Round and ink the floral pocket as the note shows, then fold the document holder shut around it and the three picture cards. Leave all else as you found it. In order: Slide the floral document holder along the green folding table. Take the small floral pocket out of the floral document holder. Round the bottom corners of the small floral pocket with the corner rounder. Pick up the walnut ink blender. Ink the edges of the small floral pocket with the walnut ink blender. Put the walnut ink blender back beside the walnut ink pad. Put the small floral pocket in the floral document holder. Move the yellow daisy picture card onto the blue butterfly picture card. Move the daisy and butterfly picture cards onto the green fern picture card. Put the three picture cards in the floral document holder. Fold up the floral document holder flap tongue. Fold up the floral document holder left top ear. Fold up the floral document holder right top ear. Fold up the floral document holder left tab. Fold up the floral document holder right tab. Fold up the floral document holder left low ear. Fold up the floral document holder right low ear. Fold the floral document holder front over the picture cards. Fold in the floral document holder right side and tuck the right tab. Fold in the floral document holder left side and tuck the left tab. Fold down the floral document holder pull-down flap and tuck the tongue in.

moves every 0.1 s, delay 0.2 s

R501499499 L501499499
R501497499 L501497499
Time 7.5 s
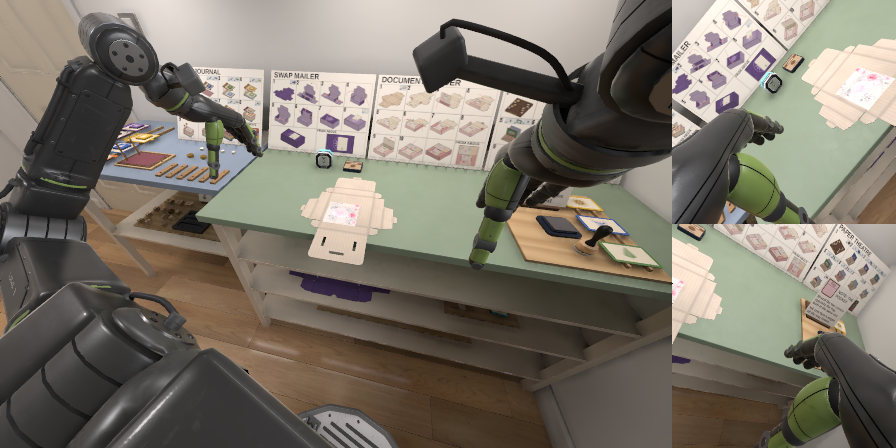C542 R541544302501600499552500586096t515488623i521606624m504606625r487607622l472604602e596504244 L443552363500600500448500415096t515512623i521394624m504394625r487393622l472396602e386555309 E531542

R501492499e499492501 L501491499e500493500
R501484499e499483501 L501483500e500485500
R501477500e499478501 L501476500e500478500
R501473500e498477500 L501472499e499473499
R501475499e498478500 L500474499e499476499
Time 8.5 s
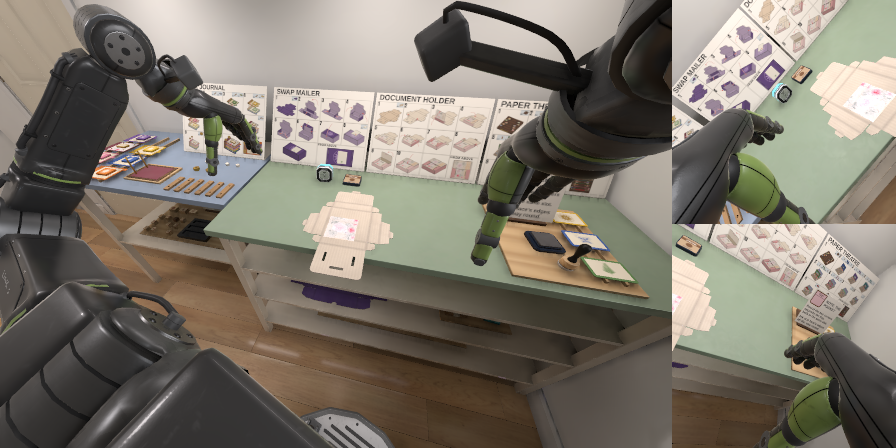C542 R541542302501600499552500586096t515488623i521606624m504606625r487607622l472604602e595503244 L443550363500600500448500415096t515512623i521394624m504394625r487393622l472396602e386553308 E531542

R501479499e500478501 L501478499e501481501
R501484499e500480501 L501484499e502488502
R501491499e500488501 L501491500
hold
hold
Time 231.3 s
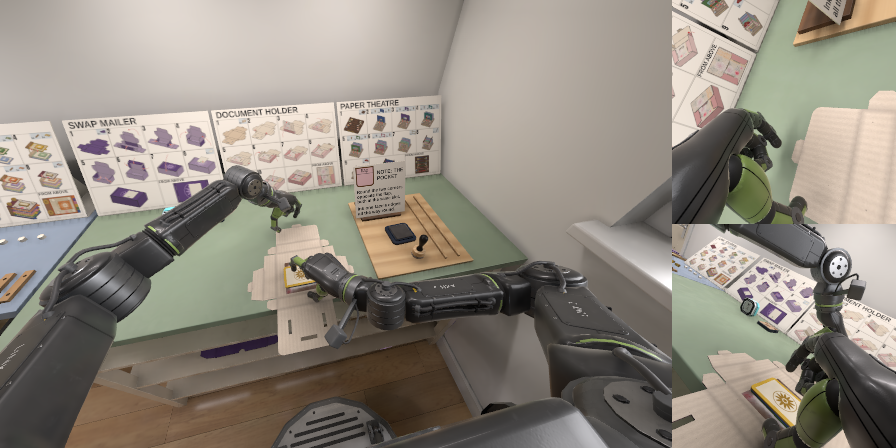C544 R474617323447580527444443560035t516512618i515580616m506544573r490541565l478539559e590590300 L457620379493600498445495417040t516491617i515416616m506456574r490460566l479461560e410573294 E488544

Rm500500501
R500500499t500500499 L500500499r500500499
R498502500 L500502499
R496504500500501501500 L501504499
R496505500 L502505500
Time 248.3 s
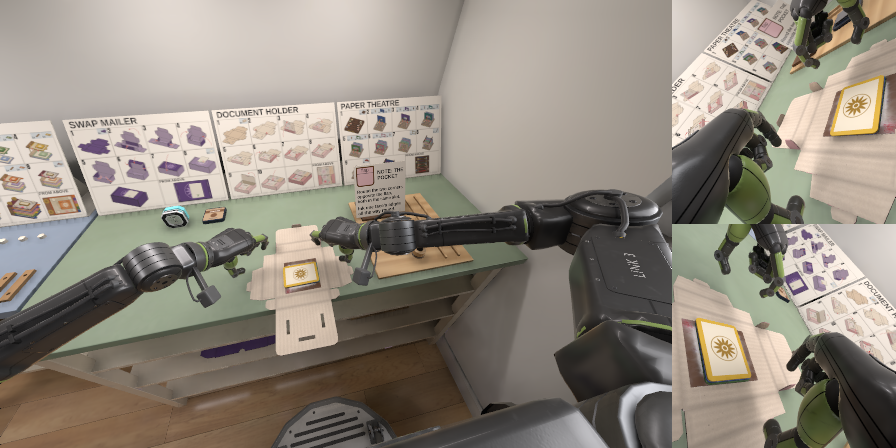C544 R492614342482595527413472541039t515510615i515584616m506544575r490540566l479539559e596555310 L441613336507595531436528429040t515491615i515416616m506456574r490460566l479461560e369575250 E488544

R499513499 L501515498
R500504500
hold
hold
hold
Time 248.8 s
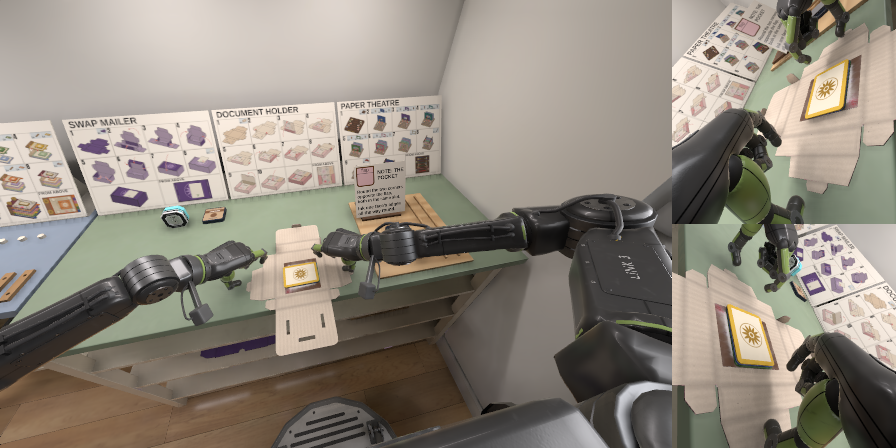C544 R493620340484595526411474538039t515510615i515584616m506544575r490540566l479539559e595557310 L440619334505595530433526431040t515491615i515416616m506456574r490460566l479461560e369576248 E488544

hold
R501499500
hold
L501499499
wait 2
R501505500 L501504499
R503510500 L502509498e501502500
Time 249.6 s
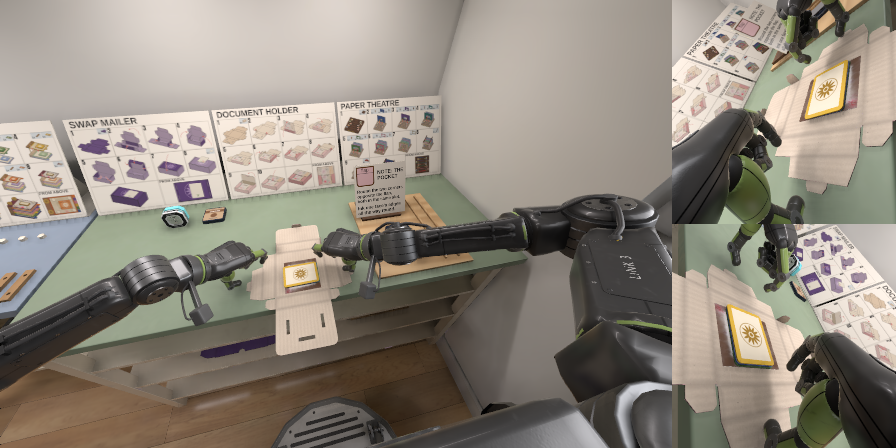C544 R493620340484595526411474538039t515510615i515584616m506544575r490540566l479539559e595557310 L440619334505595530433526431040t515491615i515416616m506456574r490460566l479461560e369576248 E488544

R502507500 L502507498500499500500e500501500
R502503500
Lt501500501
Rt500498501
hold
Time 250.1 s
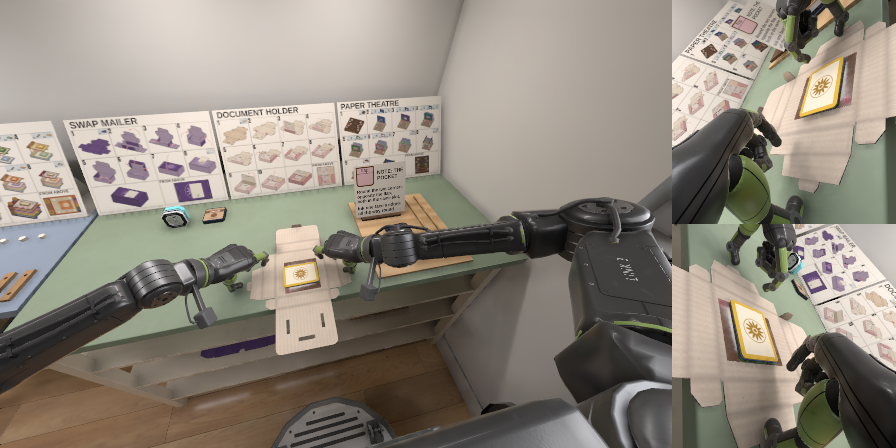C544 R493622341484595526411474538038t515511615i515584616m506544575r490540566l479539559e595558310 L441621334505595530433526430040t514491615i515416616m506456574r490460566l479461560e369576249 E488544

R500503500 L502501500t502500501
R500504500t500497501 L504501501
L505501501
L506501501
Rt501497502 L506501501
L505501501
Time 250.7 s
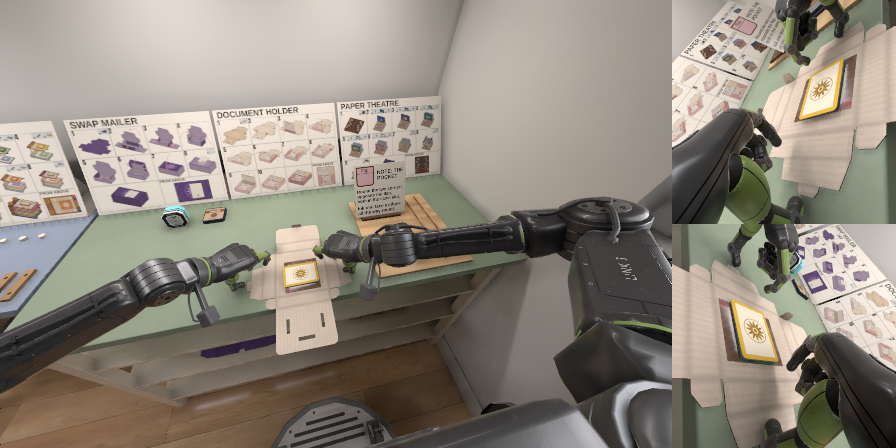C544 R493622341484595526411475538039t515510615i515584616m506544575r490540566l479539559e595558311 L442621334505595530433525430040t514491616i515416616m506456574r490460566l479461560e370577250 E488544

Lt503500500
L502501500
hold
R502505500500500501500
Rt501496501
hold
Lt503500500
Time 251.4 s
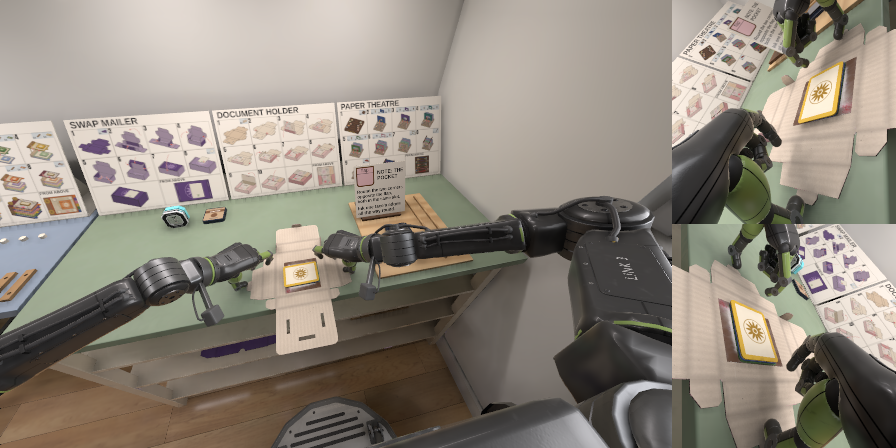C543 R493622341484595526411474538039t515510615i515584616m506544575r490540566l479539559e595558311 L443621335504595530433525430040t514491615i515416616m506456574r490460566l479461560e371577251 E488544

R501505500 L502499500501500499500
L502497500
L502495500t503500500
L502494500501500499500
L502494500t503499500
L503494500501500498500
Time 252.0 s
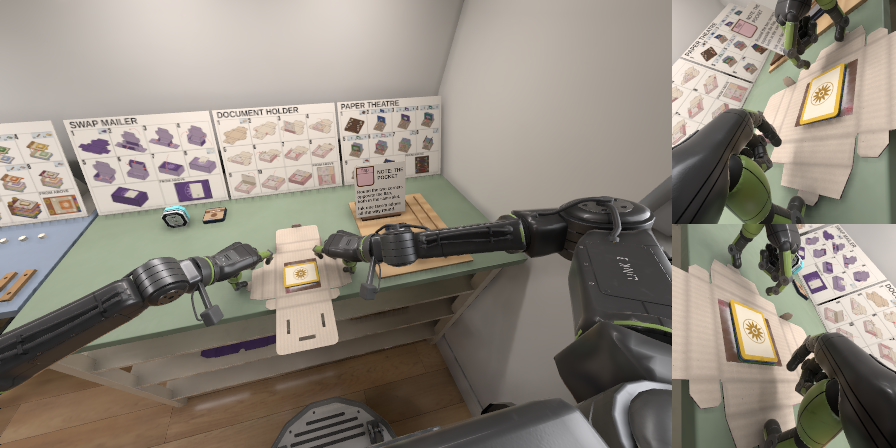C544 R493622341484595526411474538039t515510615i515584616m506544575r490540566l479539559e595558310 L443620335505595531433526431041t515492616i515416616m506456574r490460566l479461560e371577251 E488544

Rt501496502 L504494500502500498500
L506495500502500498500
L507496500502500497500t502498499
R502505500 L508498500503500497500
L507500500503500497500t501498499
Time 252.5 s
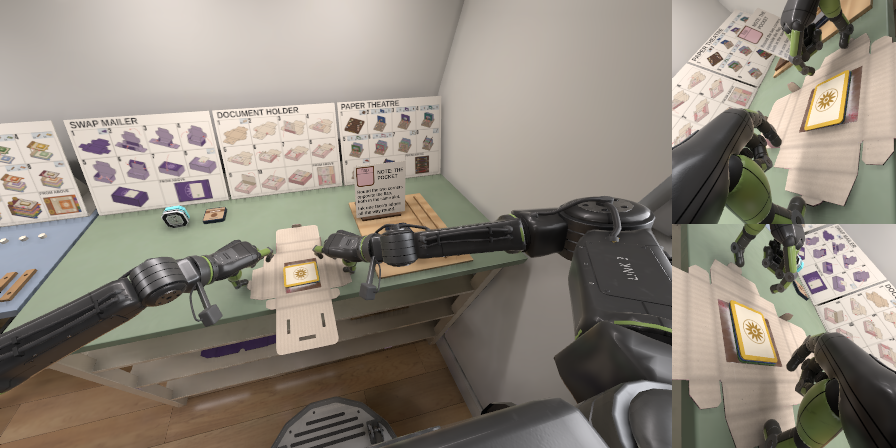C544 R493622341484595526411474538039t515509616i515584616m506544575r490540566l479539559e595558311 L445618335508594534434530432040t516491616i515416616m506456574r490460566l479461560e371578250 E488544

L506502500503500497500
Rt501495501 L504504500
L501506500501499499500t499501500
hold
L499502500
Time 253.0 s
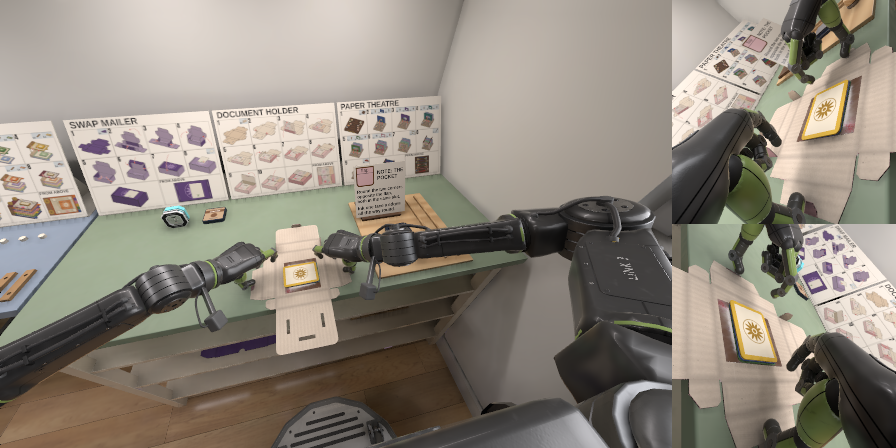C544 R493622341484595526411474538039t515510616i515584616m506544575r490540566l479539559e595558311 L448620335512592537435536433038t517489615i515416616m506456574r490460566l479461560e371581249 E488544

Lt499502501
hold
R501504500t501492503i500502503 Lt498503501
R501498500 L500501500t498504501
R503493500t500495500i500500499e503491499
R511494502e510490494 Lt498504501
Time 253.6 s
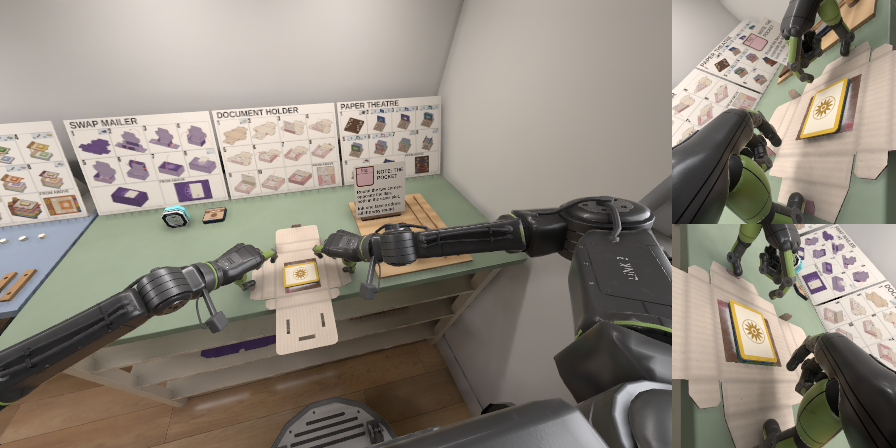C544 R493621341484595526411474538042t516508618i515586619m506544575r490540566l479539559e595558311 L447620335512592538436536432038t516489615i515416616m506456574r490460566l479461560e371581249 E488544

R519496504t499502498i500499498 Lt497504501
R523498504t499504499 Lt497505501
R521499503
R513499502
hold
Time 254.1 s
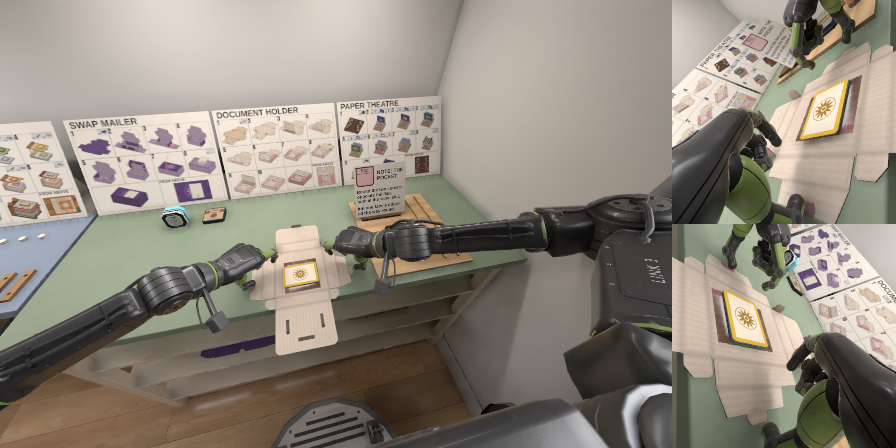C544 R502620343483595526411474538041t515508616i515585616m506544575r490540566l479539559e601554305 L447620335512592537436536432039t515490615i515416616m506456574r490460566l479461560e371581249 E488544

Rt500501500
hold
Lt498505500
hold
R500502499
R501507498500499500500
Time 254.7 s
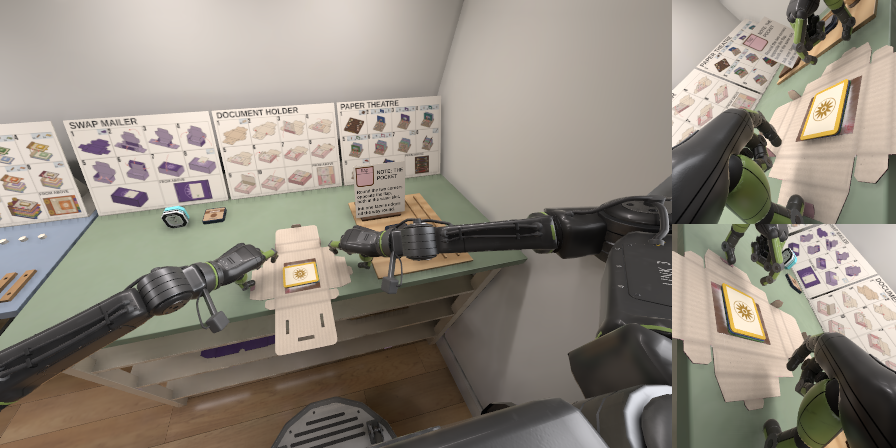C544 R503620343483595526411474538039t515510616i515585616m506544575r490540566l479539559e602553305 L447620335512592537436536432040t514491615i515416616m506456574r490460566l479461560e371581249 E488544

R501509498
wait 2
R500501499
Rt501499500 Lt500504501
R499501499t501498500
R497500499 L499504499
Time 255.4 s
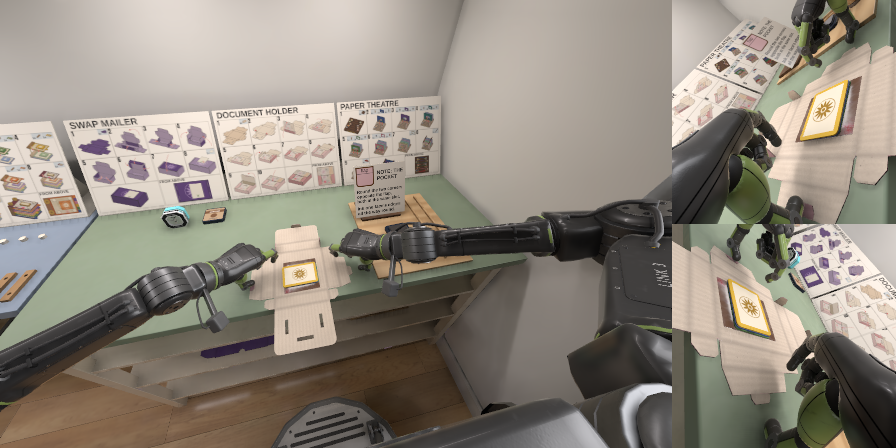C544 R504622343483595526411474538039t514510615i515585616m506544575r490540566l479539559e602555304 L447620335512592538436536432040t514491615i515416616m506456574r490460566l479461560e371581249 E488544

R495500498 L499505499t500504500
R494500498
R494500498
R494500498t502499500
R495500498
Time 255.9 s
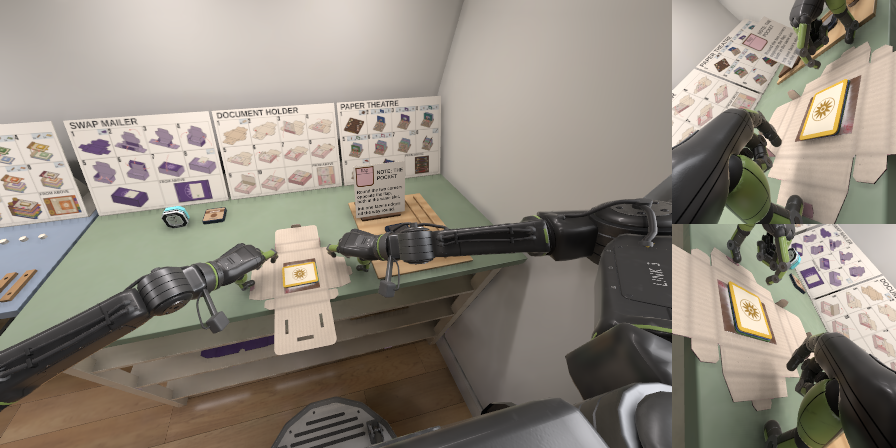C544 R501622342483595526411474538040t514509615i515585616m506544575r490540566l479539559e601555306 L447620335512592538435536432039t514490615i515416616m506456574r490460566l479461560e371581249 E488544

Lt501504500
Rt502500501
hold
Lt501503501
Lt501504501
R498500499 L499504499
Rt501500500 L499505499
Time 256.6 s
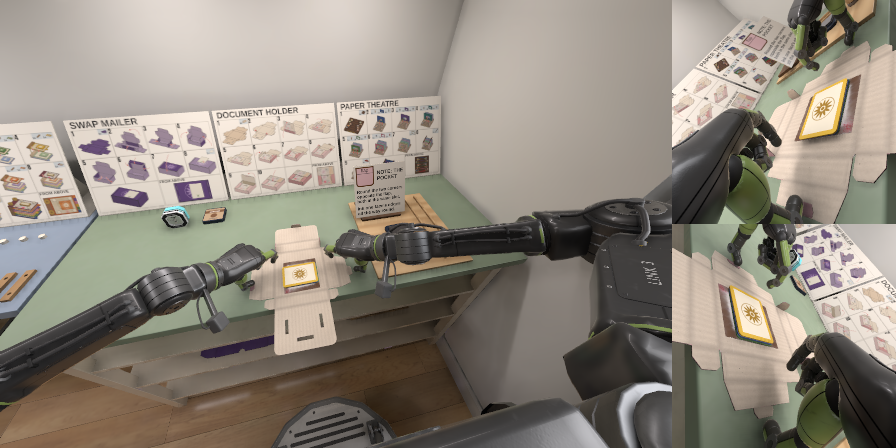C544 R500622342483595526411474537040t515509616i515585616m506544575r490540566l479539559e600556306 L447620335512592538435536433039t514490614i515416616m506456574r490460566l479461560e371581249 E488544

Lt502504501
Lt502505501
hold
R500499500
Lt502506501
hold
R500497500
R501493500 Lt502507501
R505493501t499500500
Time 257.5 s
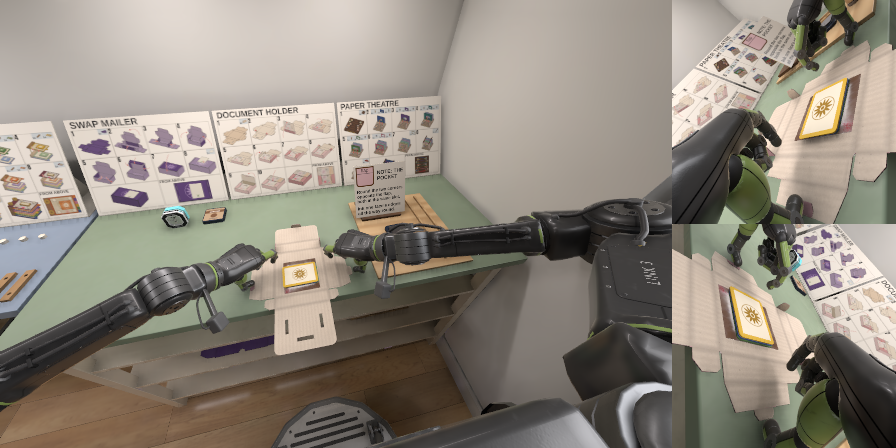C544 R500622342483595526411474538040t516509615i515585616m506544575r490540566l479539559e600556306 L447620335512592538435536433039t515490614i515416616m506456574r490460566l479461560e371581249 E488544

R510497502
R510502501 Lt501507500
R505506500 Lt501508500
R501506500
Lt501507500
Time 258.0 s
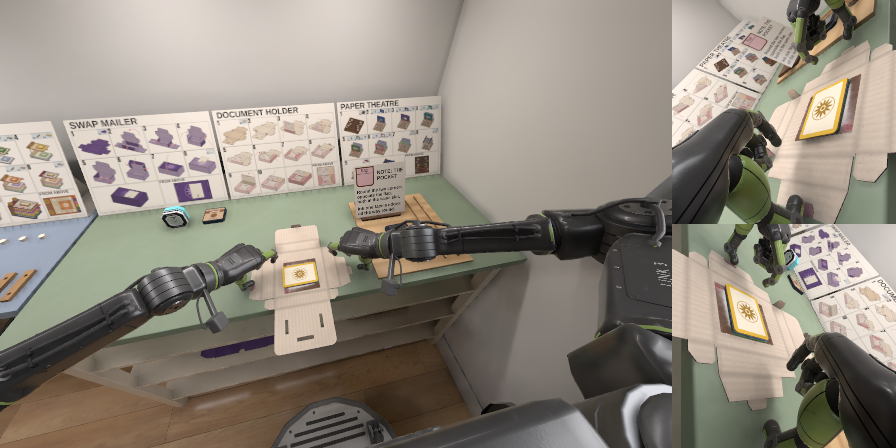C544 R503621342483595526411474538040t515509615i515585616m506544575r490540566l479539559e602555304 L447620335512592538435536433040t515491613i515416616m506456574r490460566l479461560e371581249 E488544

Lt501508500
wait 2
R498500499
R496500498 L499505498
R494500498
R494500498
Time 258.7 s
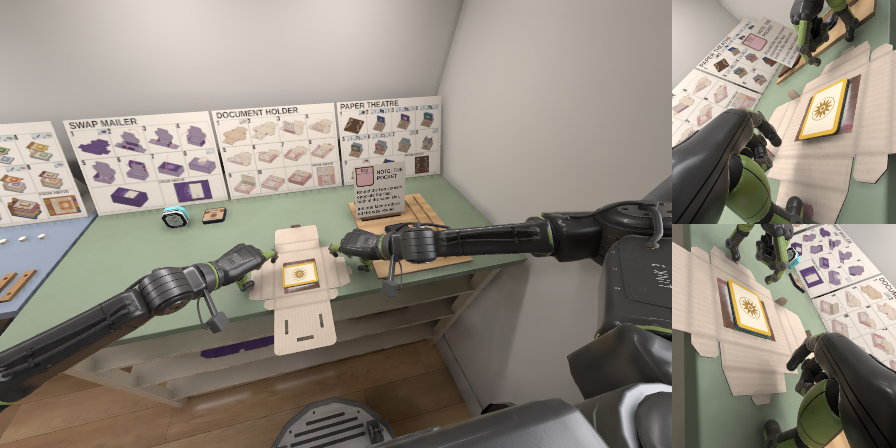C544 R503622342483595526411474538040t515509615i515585616m506544575r490540566l479539559e602555305 L447620335512592538435536433041t514492612i515416616m506456574r490460566l479461560e371581249 E488544

R494500498 Lt502508500
R495500498t501499500
R496500499t502499500
R498500499
hold
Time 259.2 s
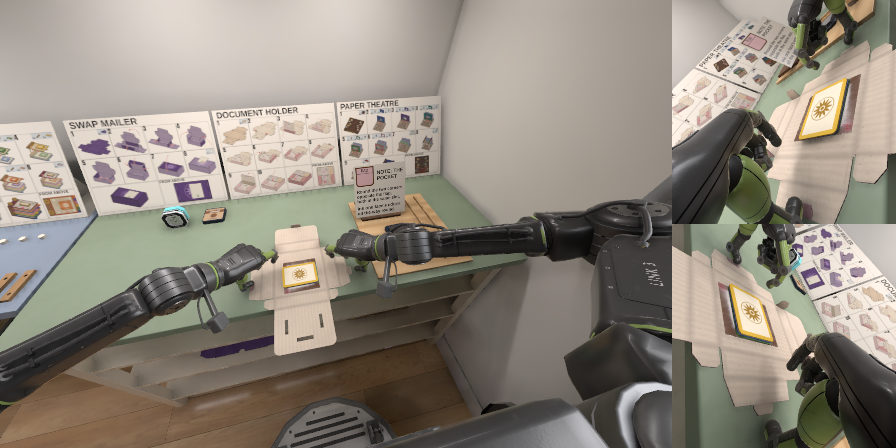C544 R500622342483595526411474538040t514509615i515585616m506544575r490540566l479539559e600556306 L447621335512592538435536433041t514492612i515416616m506456574r490460566l479461560e371581249 E488544

hold
R499500499
R498500498t502500501
Lt503507501
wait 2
R497500499 L499505498
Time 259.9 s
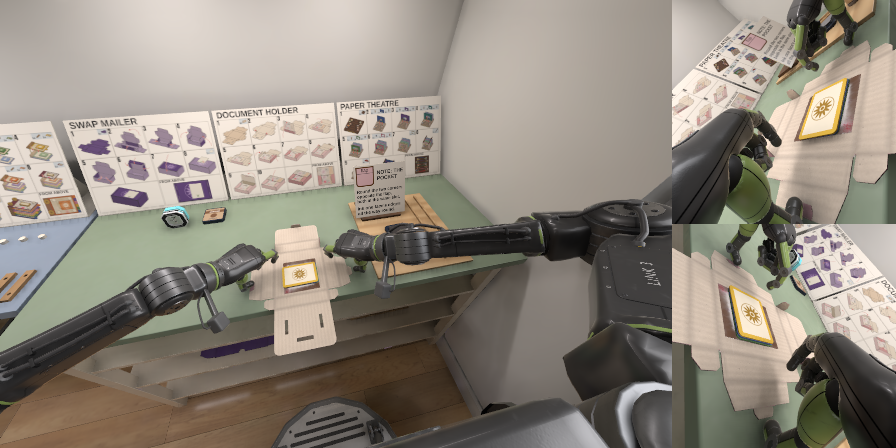C544 R500622342483595526411474538040t515509616i515585616m506544575r490540566l479539559e600556306 L447621335512592538435536433041t515492612i515416616m506456574r490460566l479461560e371581249 E488544

R496500500500501500500
R495500500
R495500500
hold
hold
hold
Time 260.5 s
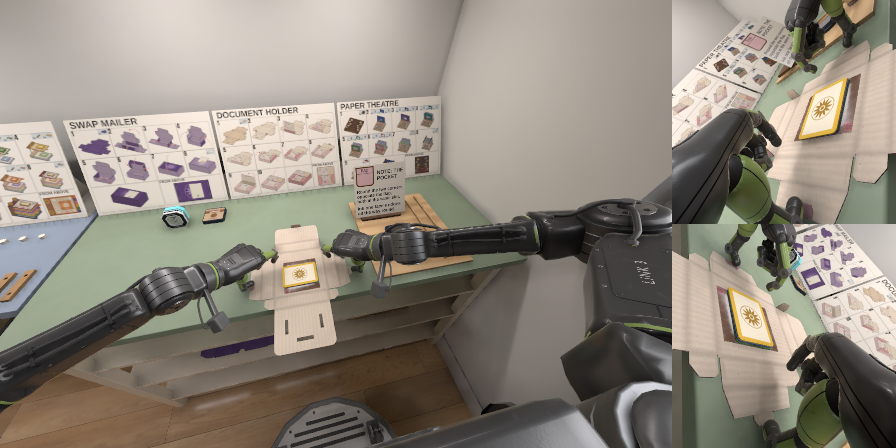C544 R498622342484595526411475538041t515508616i515585616m506544575r490540566l479539559e598557308 L447621335512592538435536433041t515492612i515416616m506456574r490460566l479461560e371581249 E488544

R498500499t501501500
R497499499
Rt501502499
hold
hold
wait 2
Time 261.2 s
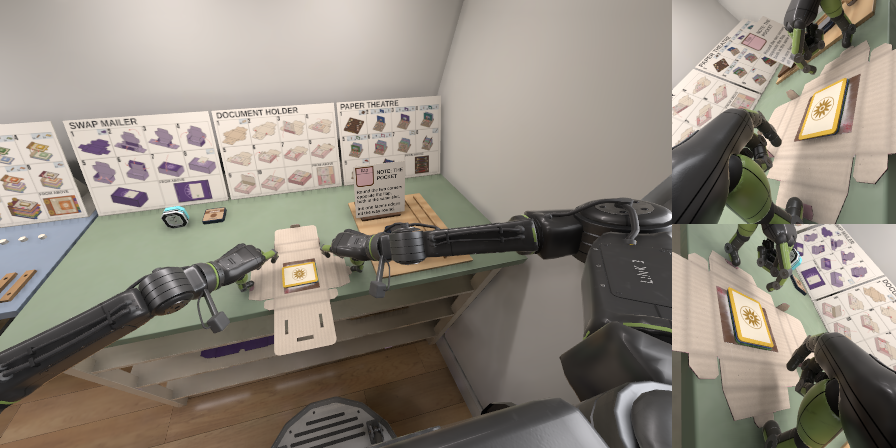C544 R498622342484595526411475538040t515509615i515585616m506544575r490540566l479539559e598557308 L447621335512592538435536433042t514493612i515416616m506456574r490460566l479461560e371581249 E488544

R498497500t502502500
R499494500501501501500
R498493499501501502500
R497493498501500502500
R496494498501500502500
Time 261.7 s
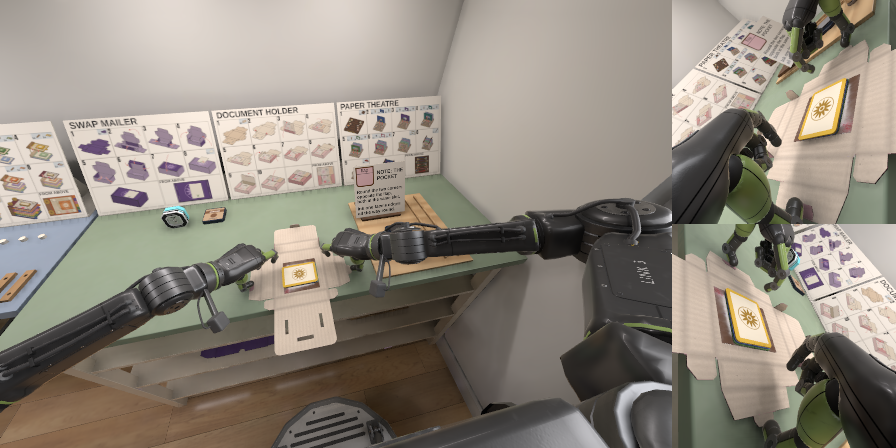C544 R498621342483595527412473539040t515509616i515585616m506544575r490540566l479539559e599557307 L447621335512592538435536433042t515493612i515416616m506456574r490460566l479461560e371581249 E488544

R495494498501500502500
R494495498501500503500t503503499
R493496497501500504500 L499505498
R492499497502500505500
R493501497502500505500
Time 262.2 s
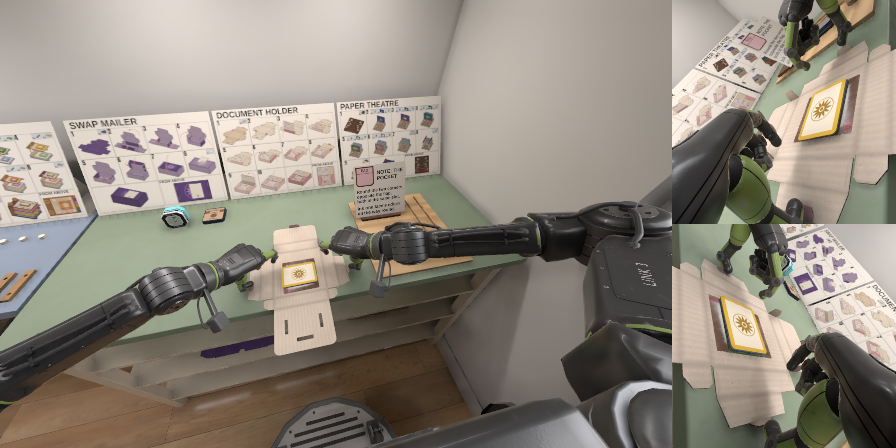C544 R496619342479594528413469538038t516511615i515585616m506544575r490540566l479539559e599559307 L447621335511592538435536433043t514494612i515416616m506456574r490460566l479461560e371581249 E488544

R496504498t501500500
R499506499501500501500t500499500
R501505500t499498500
R501502500t498497500
Rt498496501 Lt503506500
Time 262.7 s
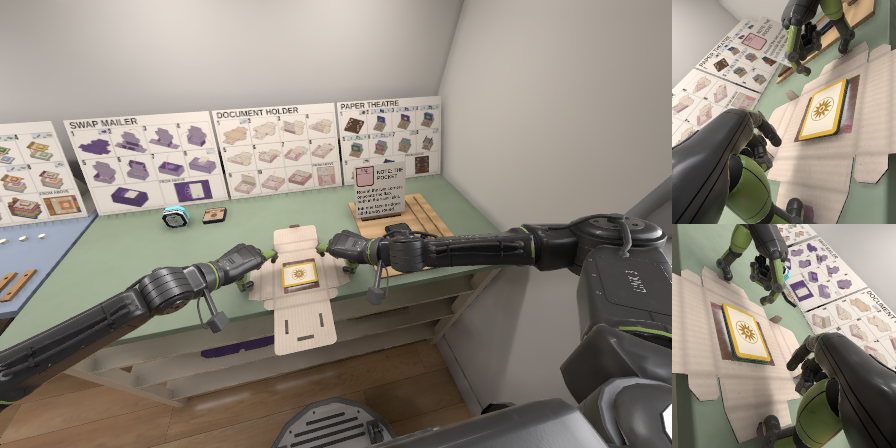C544 R494621341475592530414464538037t517512615i515585616m506544575r490540566l479539559e599563306 L447621335512592538435536433043t515493612i515416616m506456574r490460566l479461560e371581249 E488544

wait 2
R500503500t498496501
R500505500e499501501
R501506500t499496501
Rt499495501
hold
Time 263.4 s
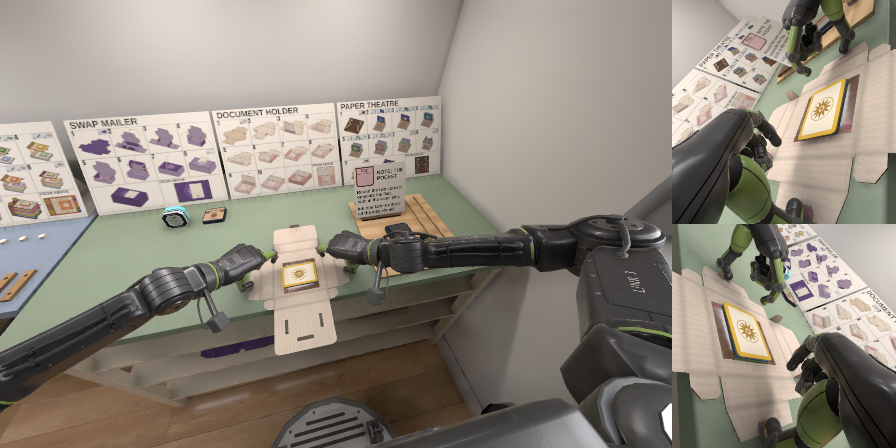C543 R494621341475592530414464537038t515511615i515585616m506544575r490540566l479539559e599563306 L447621335512592538435536433043t514493611i515416616m506456574r490460566l479461560e371581249 E488544

Rt500494501
R501503501t500492504i500501503 L499503499t503505501
R501497501 L499497499
R501489500t500491504i500501502 L500489499
R501483500 L500480499t501504500
R499479498500501502500t500501498i500498497 L501476497t499496502
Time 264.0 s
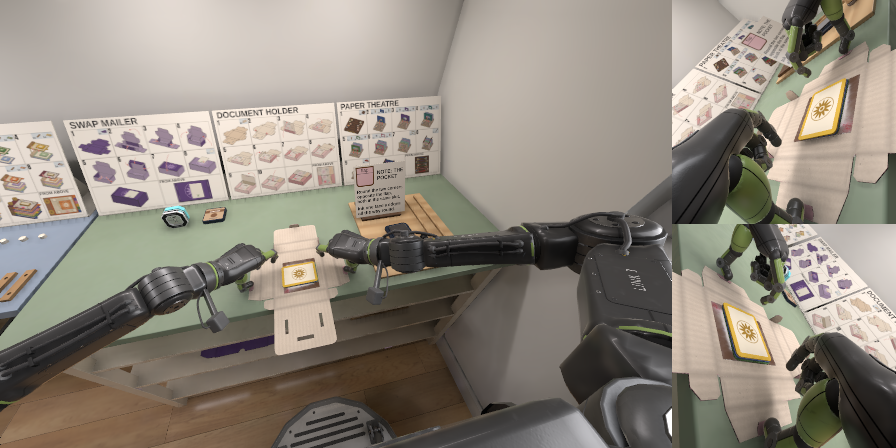C544 R494620341476592530414465538042t515508618i515586619m506544575r490540566l479539559e600561306 L447620335512592537435535432046t517496612i515416616m506456574r490460566l479461560e371580249 E488544

R493485489497507505500t500508498i500496500m500500499 L505483487501496500500t498493503
R486492480494514509500t500506497i500499498 L510491478501492500500t498493503
R483496476493517511500 L512496473500491499500
R482496476493517511500e484528505 L511497474501491499500
R482499477493517511500m500500501e480528506 L510502479501492500500
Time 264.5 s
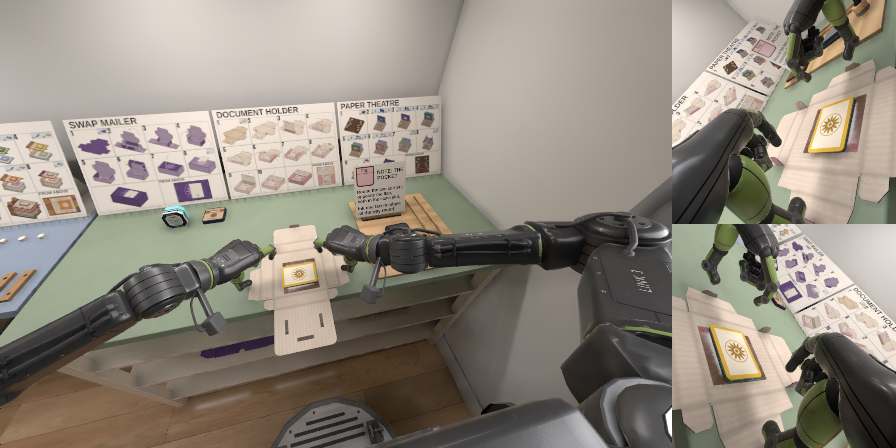C544 R490613336471591528424460551039t515510616i515583618m506544574r490540566l479539559e598567306 L450612329509592539441536428040t515491615i515416616m506456574r490460566l479461560e371582246 E488544

R484504480494516510500 L508508485501494500500
R489513486496510506500 L506514492
R493518493498504503500 L504516497
R497513497 L502510499
R500505499 L501503499
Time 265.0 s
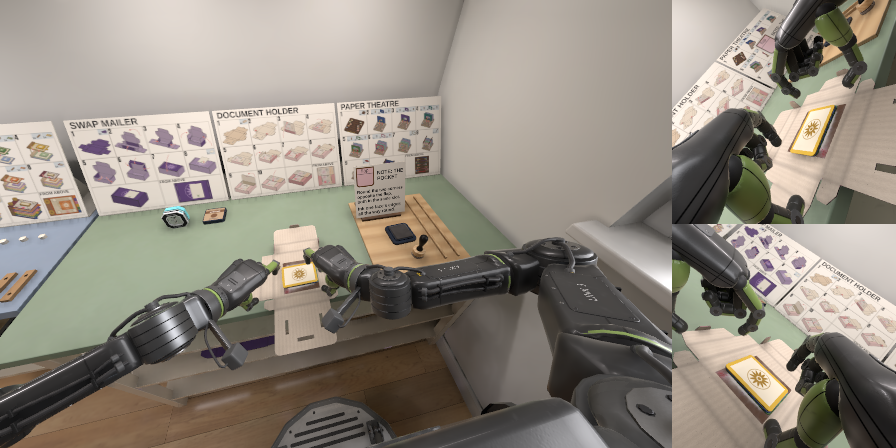C544 R482616326463589527446456572039t515510615i515584617m506544575r490540566l479539559e589582307 L454616321506591541449538423040t515490615i515416616m506456574r490460566l479461560e374590243 E488544

L500499499500500500500
hold
R500500499 L500499500
R498504500 L498504500
R496508500 L496508501500499500500
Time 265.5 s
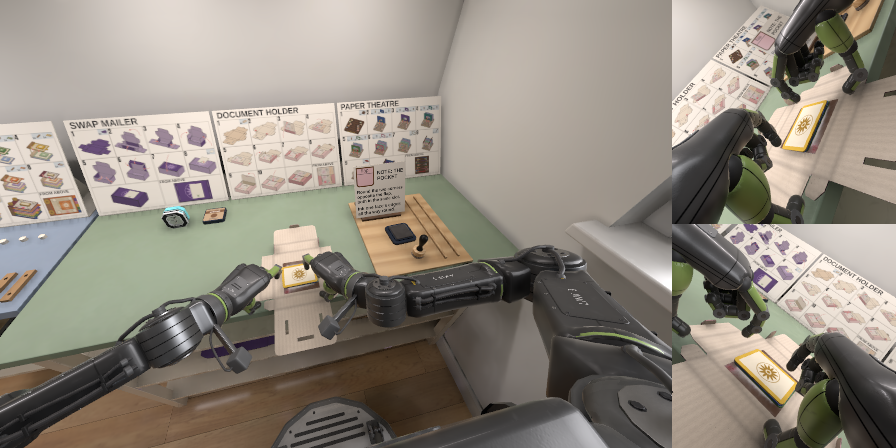C544 R482619326463589527447456572039t515510615i515584617m506544575r490540566l479539559e589583307 L454618321506591541449538423040t515490615i515416616m506456574r490460566l479461560e374590242 E488544

R496506500 L496506500
hold
Rt501498501 L500500500
hold
Rt502497501
hold
R500503500501500500500t502496502
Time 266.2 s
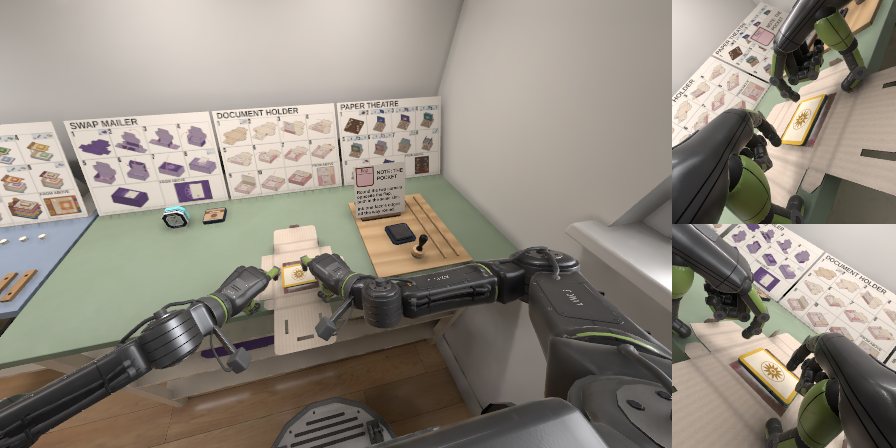C544 R480620326463589526446456572038t514511615i515584617m506544575r490540566l479539559e588584307 L453621321505591541449538422039t515490615i515416616m506456574r490460566l479461560e374590241 E488544

L500500501
hold
R500504501500500500500t502495501
Rt503495501 Lt500501500
Rt503494501
L501500501t500501501
R500503500 L504500501
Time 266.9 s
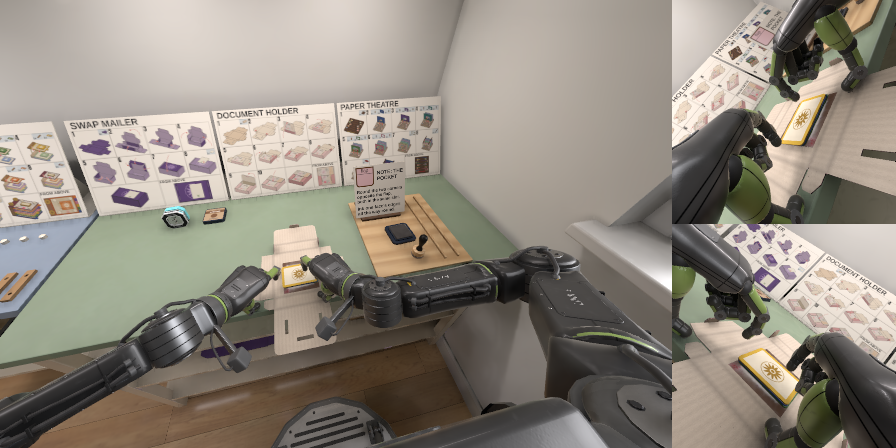C544 R480620327463589527446456572038t515511615i515584617m506544575r490540566l479539559e588584307 L453621321505591541449538422040t515490615i515416616m506456574r490460566l479461560e374590241 E488544

Rt502494501 L506501502e503502507
L507501502
Rt502494501 L505502501
Lt502500500
Rt502493501 L502501500
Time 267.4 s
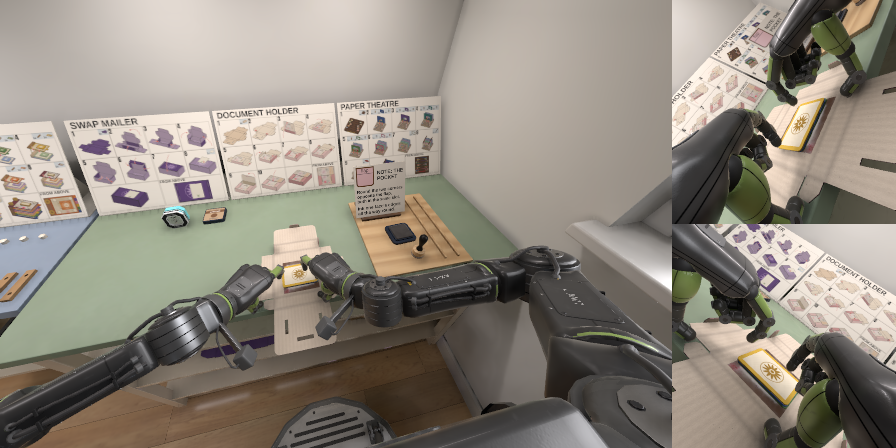C544 R480620327463589527446456572039t515510615i515584617m506544575r490540566l479539559e588583307 L455621322505591541449537422040t513491616i515416616m506456574r490460566l479461560e375591244 E488544

hold
L501501500t503501500
L501501500
L502501500
R500503499
L502501500t504500501
hold
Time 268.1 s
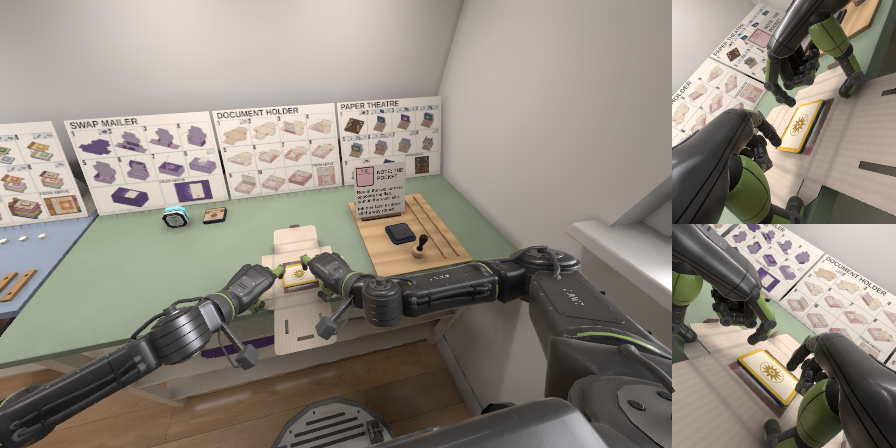C544 R480620327463589527446456572039t515509615i515584617m506544575r490540566l479539559e588583307 L456621322505591541449537422040t514491615i515416616m506456574r490460566l479461560e376592245 E488544

hold
L501498500499499499500
L501494500499499498500t505499500
L502491500500498497500
Rt502494500 L503490500500497496500
L505490502499496494500
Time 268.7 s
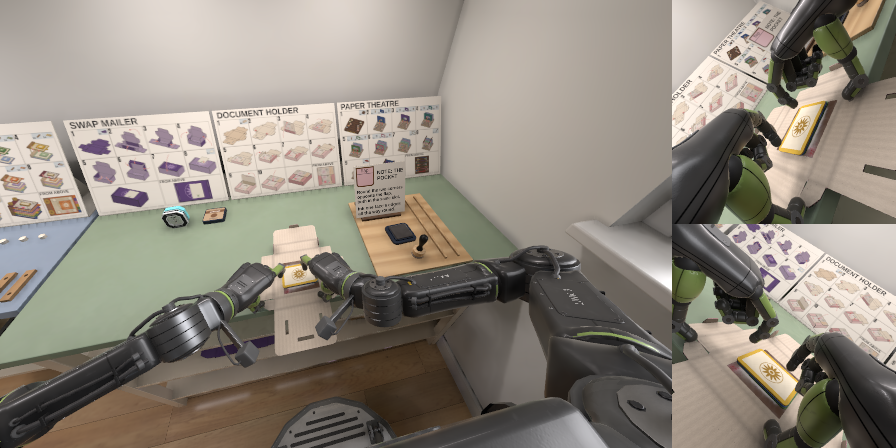C544 R480620327463589527446456572040t515509615i515584617m506544575r490540566l479539559e588583307 L456619322506592540451537421041t515492616i515416616m506456574r490460566l479461560e375591245 E488544

L507490503498494491500
Rt502495500 L508494503498491488500
Rt502496500 L509499503498489487500t502499500
R500503499 L507504503498490487500t500499500
Rt502497500 L506509502499492489500
